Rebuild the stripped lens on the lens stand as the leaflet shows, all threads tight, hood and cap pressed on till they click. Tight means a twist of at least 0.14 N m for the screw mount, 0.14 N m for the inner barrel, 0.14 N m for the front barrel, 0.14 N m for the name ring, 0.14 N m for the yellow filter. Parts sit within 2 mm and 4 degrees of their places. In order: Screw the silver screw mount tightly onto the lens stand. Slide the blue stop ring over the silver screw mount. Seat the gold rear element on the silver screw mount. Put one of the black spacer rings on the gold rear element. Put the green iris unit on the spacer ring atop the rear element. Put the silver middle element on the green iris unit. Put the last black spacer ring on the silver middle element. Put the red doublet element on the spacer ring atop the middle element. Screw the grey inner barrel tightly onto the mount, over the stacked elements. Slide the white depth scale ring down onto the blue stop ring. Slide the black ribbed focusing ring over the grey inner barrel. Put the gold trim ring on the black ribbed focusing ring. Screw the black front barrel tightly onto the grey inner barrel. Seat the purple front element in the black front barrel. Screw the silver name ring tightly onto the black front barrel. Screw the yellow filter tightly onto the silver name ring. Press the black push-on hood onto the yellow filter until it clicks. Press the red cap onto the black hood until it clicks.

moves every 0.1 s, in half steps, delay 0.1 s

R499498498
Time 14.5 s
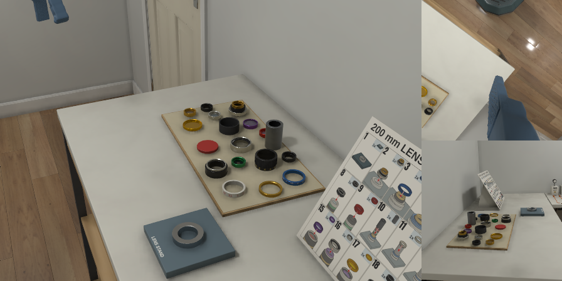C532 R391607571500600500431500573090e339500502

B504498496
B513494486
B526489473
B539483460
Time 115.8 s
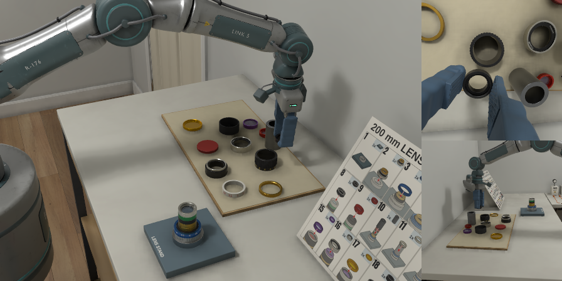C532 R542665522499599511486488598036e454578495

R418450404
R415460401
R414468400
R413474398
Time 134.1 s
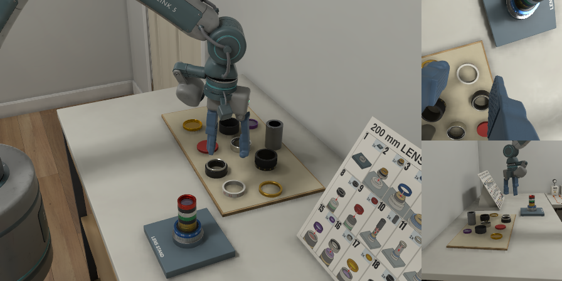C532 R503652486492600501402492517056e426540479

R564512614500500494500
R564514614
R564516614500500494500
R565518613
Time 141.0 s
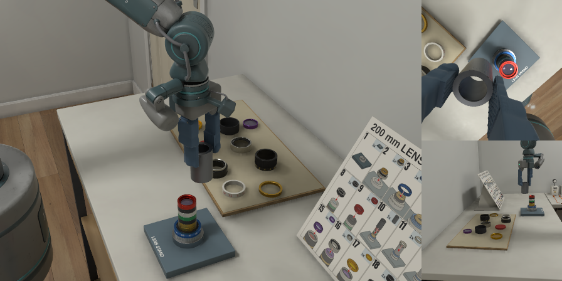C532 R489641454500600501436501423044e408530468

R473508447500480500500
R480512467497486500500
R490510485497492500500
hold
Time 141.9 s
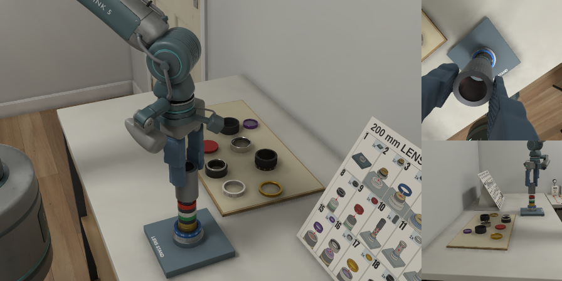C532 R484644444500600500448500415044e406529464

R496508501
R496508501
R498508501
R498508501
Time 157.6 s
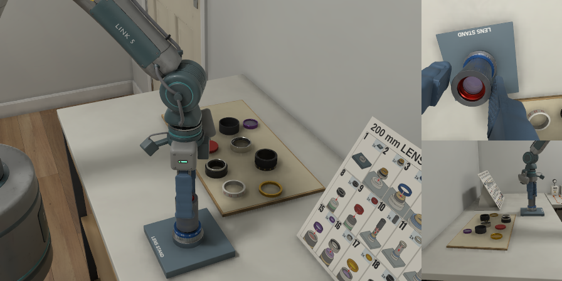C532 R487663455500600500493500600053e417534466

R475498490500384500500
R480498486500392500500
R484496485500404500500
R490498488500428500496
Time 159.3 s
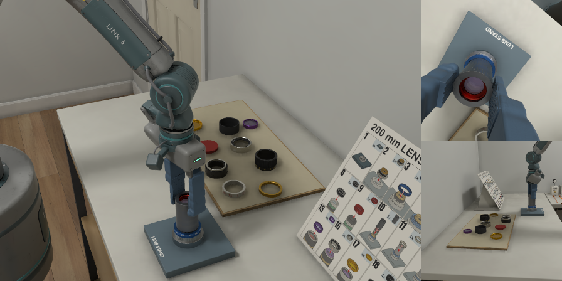C532 R484663453500600500442500582044e415533465

R522498505499628498500
R521498500499626498500
R520498493499626498500
R519498489499626498500
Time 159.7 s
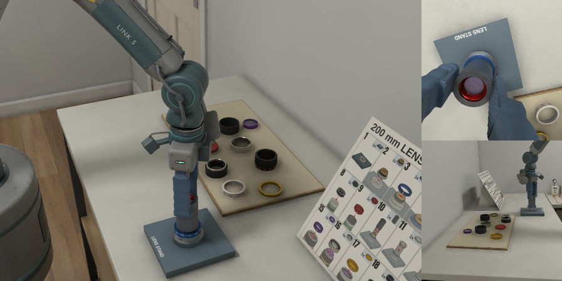C532 R488663454500600500526500596044e418535466

R515498484497626500500
R511498480497626500500
R507498478498626501500
R502498475498626501500
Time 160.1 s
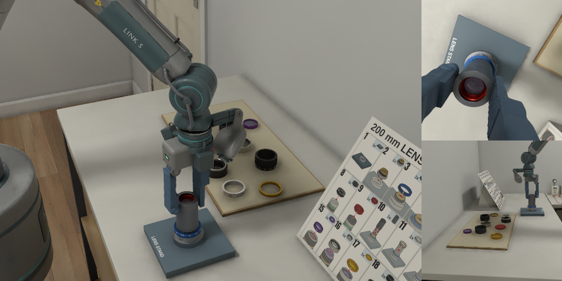C532 R492663451500600501591499541044e420537464

R496498474497626503500
R492498475497626503500
R486498478497626503500
R482498479498624504500
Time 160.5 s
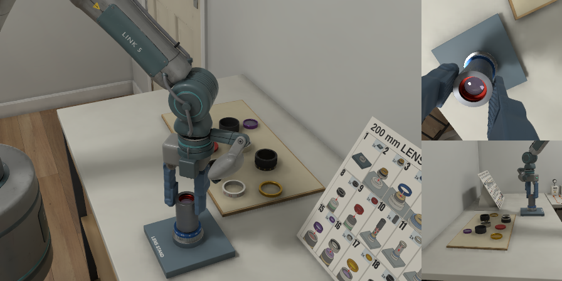C532 R492663447501600501590500456044e421537462

R477498483498624504500
R474498488498622504500
R476498494500602503500
R482498497500574503500
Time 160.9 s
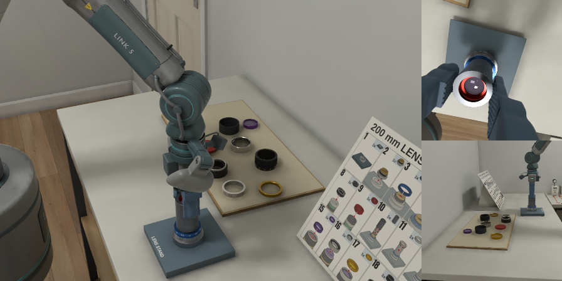C532 R489663444501600500526500404044e419536461

R487498500500540503500
R492496499500516503500
hold
hold
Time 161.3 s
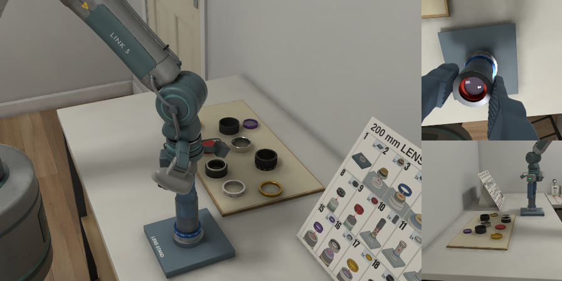C532 R487663443500600500501500400044e418536461

R497496500500500500500
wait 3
R497496500500500500510
R496496501500500500509
hold
R496498501501498502500
hold
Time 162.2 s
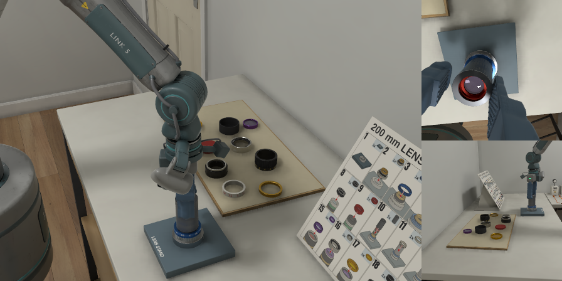C532 R487663443500600500501500400053e418536461

R500498500500494500500
R502496499500486500500
R504496499500462500500
R510498502500438500500
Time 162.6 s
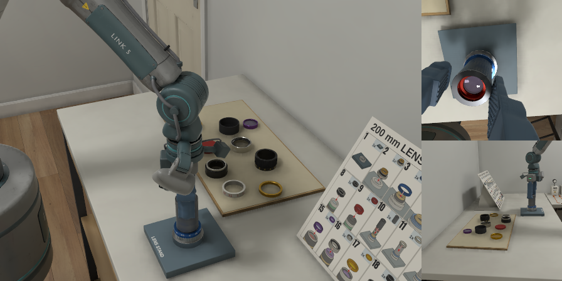C532 R487663443500600500506500400053e418536460

R515498505500414500500
R518498511502396499500
R516498515502386499500
R514496520500384497500
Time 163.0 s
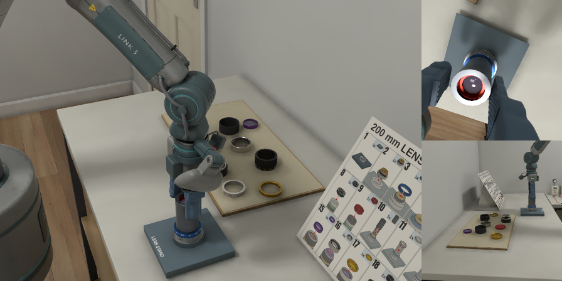C532 R491663444499600500557501418053e420537461

R510496523499384498500
R505498525500384500500
R500498524502384499500
R495498522502386499500
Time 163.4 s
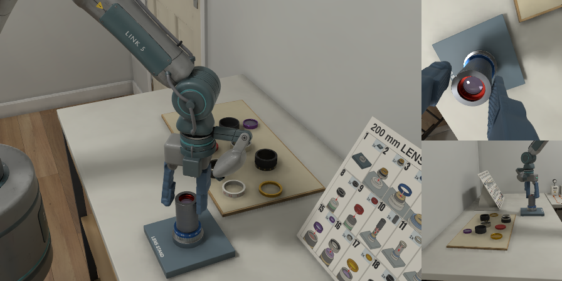C532 R493663448500600499599500485053e421538463

R490496525502386499500
R485496523500384500500
R483496520500384500500
R479498515502384499500
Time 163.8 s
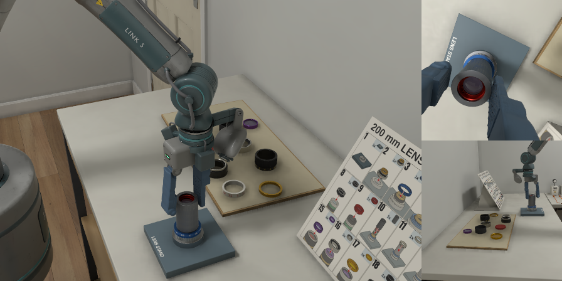C532 R492663453500600499579500561053e420537465

R476498512503384500500
R474496507501384502500
R473496502500386500500
R475498498500386500500
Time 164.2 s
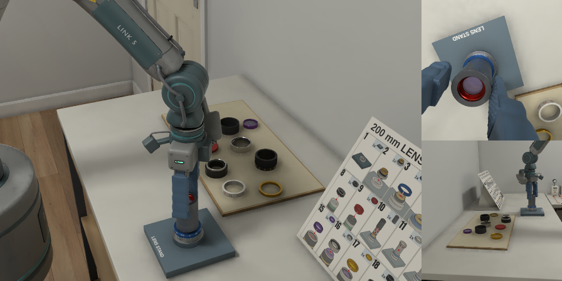C532 R488663455500600500511500599053e418535466

R474498494500384500500
R477498488500384500500
R479496484502384499500
R483496480501386502500
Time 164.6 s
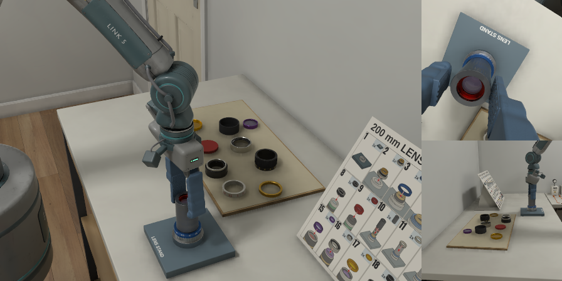C532 R483663454501600500436501577053e415533466

R489498481500396500500
R493498482500410500496
R497498487500436500500
R500496494500462500478
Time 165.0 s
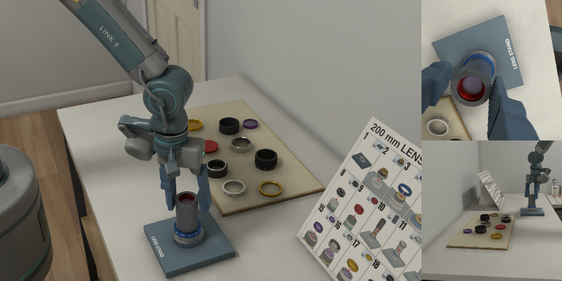C532 R481663450500600501401500515053e414533464

R502498499500484500500
hold
hold
hold
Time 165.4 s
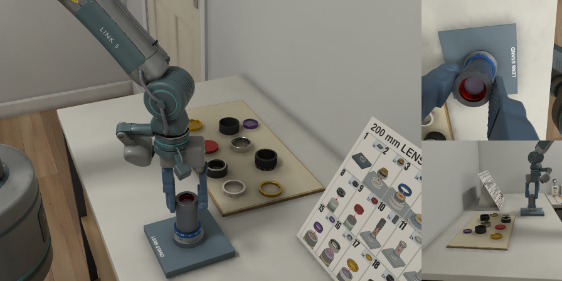C532 R482663448500600501400500497044e414533463

hold
R498498507498522501500
R499498511498550501500
R502498517500582500500
R504498520500604500500
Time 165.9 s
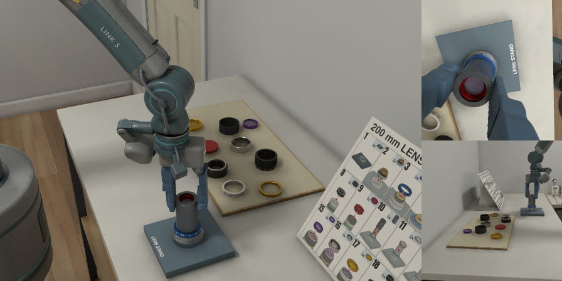C532 R482663449500600500401500513044e414533464

R510498521500616500500
R513498518500618500500
R517498514500620500500
R519498510500620500500
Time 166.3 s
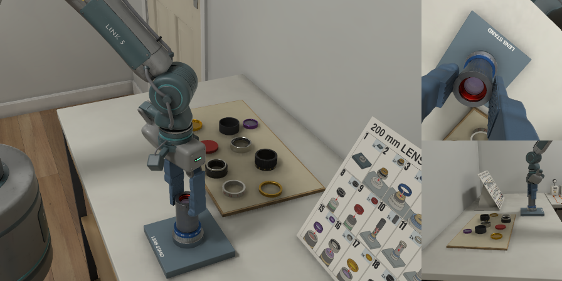C532 R483663453500600500437500578044e415533465

R521498506500620500500
R521498500499618498500
R522498495499618498500
R519498489499620498500
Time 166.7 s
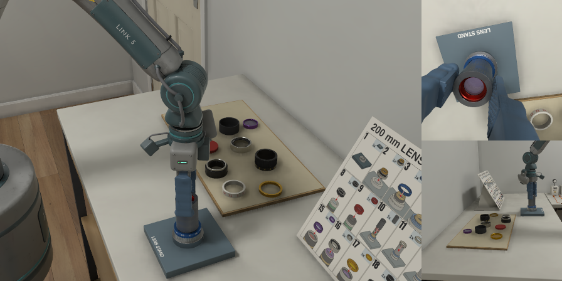C532 R488663454499600500516500599044e418535466

R517498486499620498500
R513498481497618500500
R509498479497618500500
R503498476497620500500
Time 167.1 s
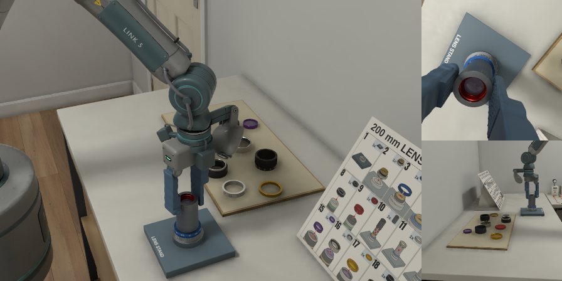C532 R492663452500600501584500555044e420537464

R499498474497620500500
R495498475497618503500
R489498478497618503500
R485498479497616503500
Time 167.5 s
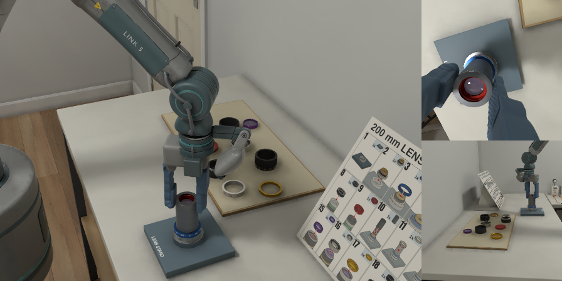C532 R493663448501600501597500475044e421537462

R484498485498596504500
R485498489498572504500
R486498493500554503500
R488498495500544503500
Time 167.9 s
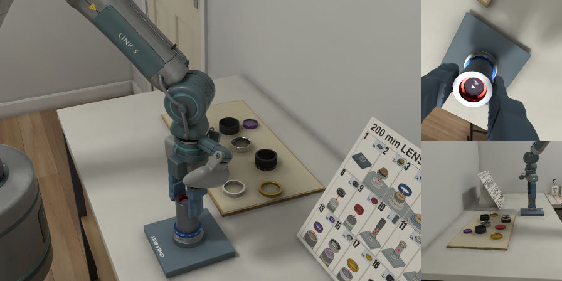C532 R491663445501600500559500419044e420537461

R489498496500532503500
R490498498500522503500
hold
hold
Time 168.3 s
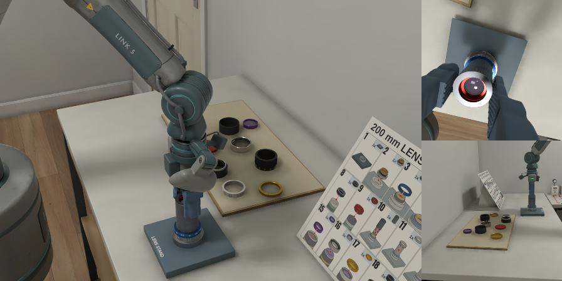C532 R490663444501600500538500407044e419537461

hold
R492498499500514503500
R490498498500526503500
R490498498501522502500
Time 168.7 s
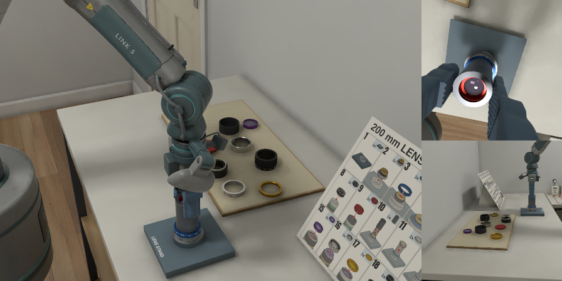C532 R489663444500600500534500406044e419536461

hold
hold
R494496500500500500510
R496496498
